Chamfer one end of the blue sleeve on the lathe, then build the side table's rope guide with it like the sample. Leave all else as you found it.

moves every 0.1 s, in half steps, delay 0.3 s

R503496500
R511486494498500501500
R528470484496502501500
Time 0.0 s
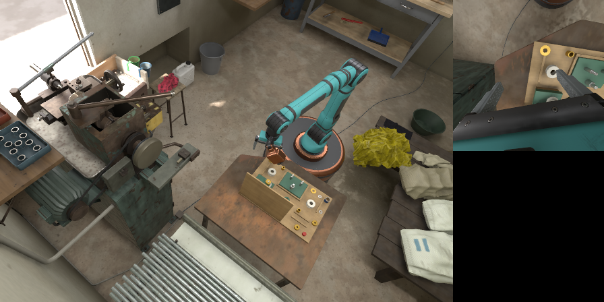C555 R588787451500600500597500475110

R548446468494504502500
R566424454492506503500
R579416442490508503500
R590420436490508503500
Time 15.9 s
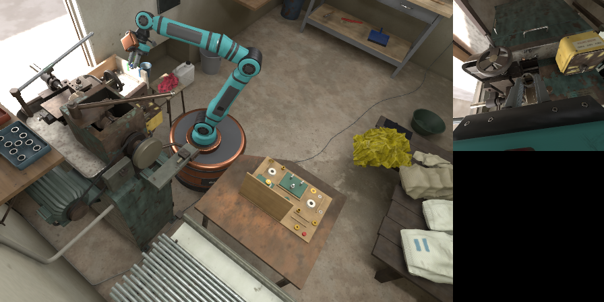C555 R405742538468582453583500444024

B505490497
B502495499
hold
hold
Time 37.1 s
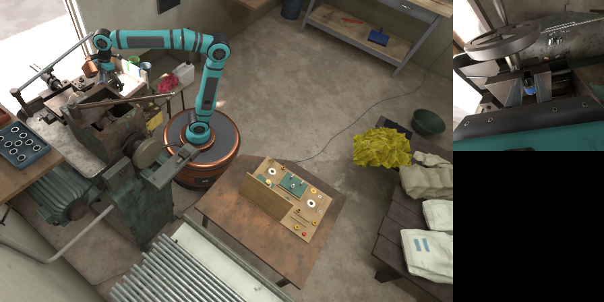C555 R370764524483596476581500441024

R500384497500474500500
R495378491502466499500
R489386483502460499500
R482412473502456499500
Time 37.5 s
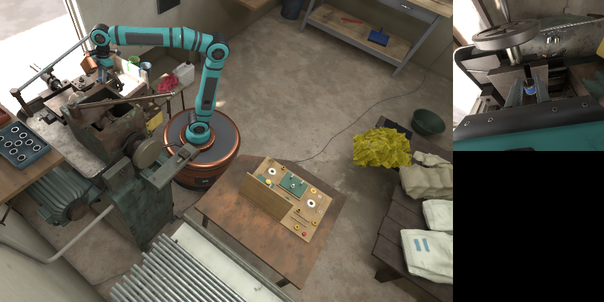C555 R369755523484596475585500447024

R476438466502454499500
R472464461502454499500
R470478458503452498500
R470488455502452496500
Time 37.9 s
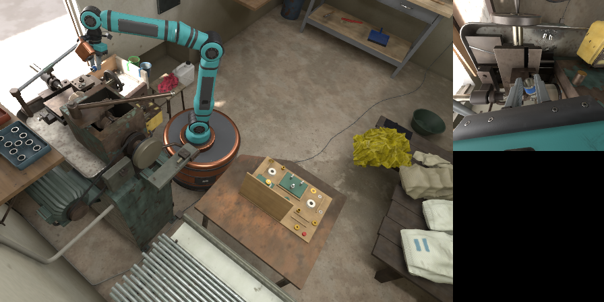C555 R367734520492596473596500471024

R469492453502452496500
R469496453503454498500
R469496453502454499500
R469498453502454499500
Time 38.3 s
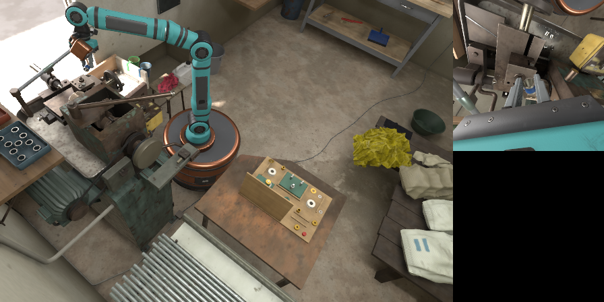C555 R362731513500596474600499497024

R467498454503452498500
R469498453503452498500
R469496453503454498500
R469498453503454498500
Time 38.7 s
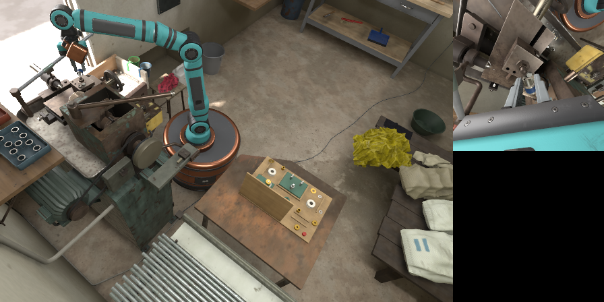C555 R355730504510597477596497529024

R467500454503454498500
R470510455503452498500
R474524460503454498500
R482548471503462500500
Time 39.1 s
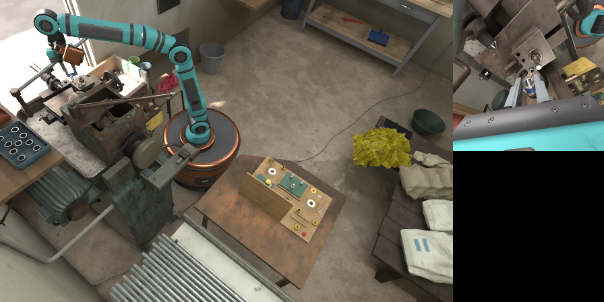C555 R349730496516597482585495552024

R491572482504470502500
R502586493502478503500
R507588500502484503500
R511578501502492503500
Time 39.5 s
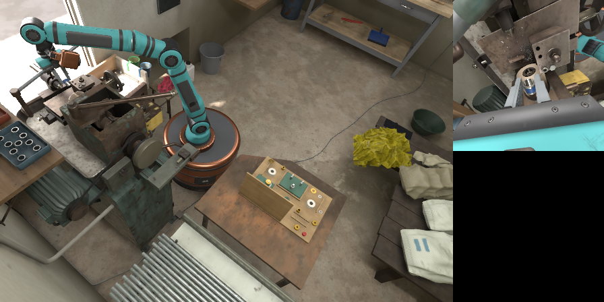C555 R344735489522597489567493574024

R513564500504496505500
R512538499
R507516500
hold
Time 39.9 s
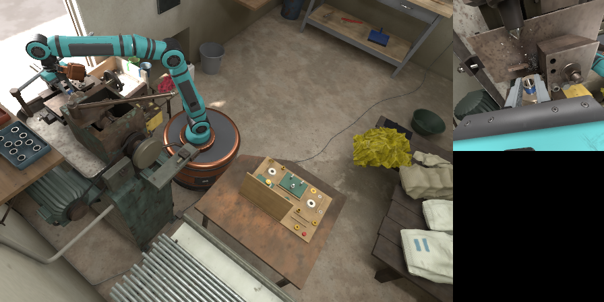C555 R344752488521598494558493581024

hold
R503496500
hold
hold
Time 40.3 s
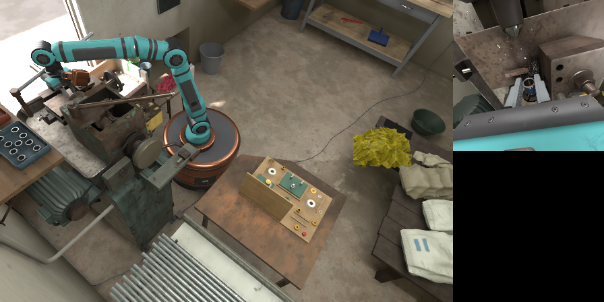C555 R345756488519598495558493581024

hold
R504496499
hold
hold
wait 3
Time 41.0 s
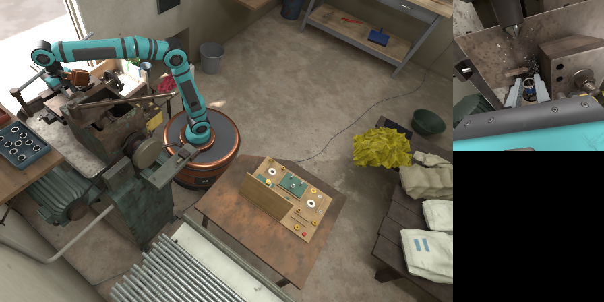C555 R345756488520598495558493581024

hold
R506496501500510503500
R508494501502518506500
R510494500502518506500
R509496498
R506498498501504502500
R506498498
R507496500
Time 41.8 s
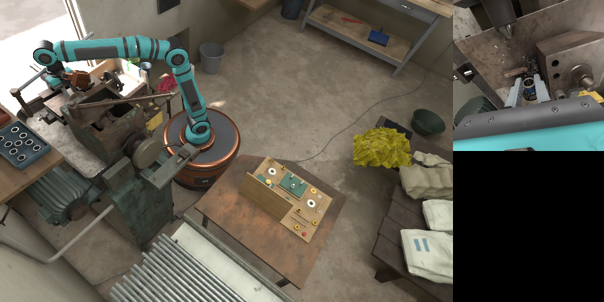C555 R346755488517598494564494576024

R507496500
R507494500
hold
R504494499
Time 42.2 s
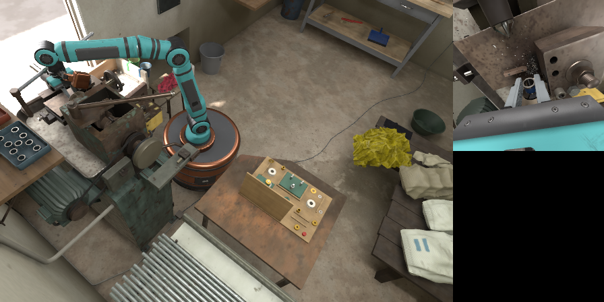C555 R347756487516599494566493575024

R504494499499498498500
R504496502
hold
R506498501
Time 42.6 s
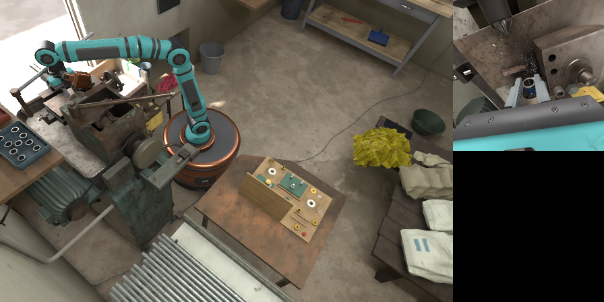C555 R347755487516599494566494575024

R506498501499498498500
R506498498496496495500
R506498498494494492500
hold
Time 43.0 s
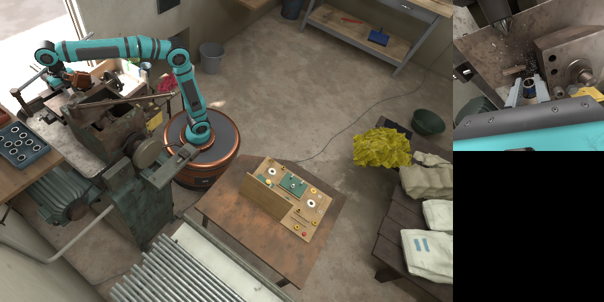C555 R347755487517598494565494575024

hold
hold
R506498498495494494500
R509500495490490487500
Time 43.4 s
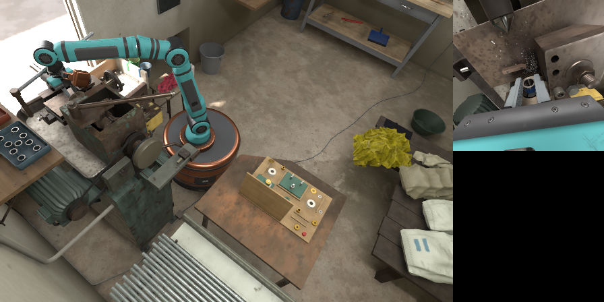C555 R348756487520598492563493577024

R508500494492490486500
R511500494494494489500
R511500494
R511498494498498497500
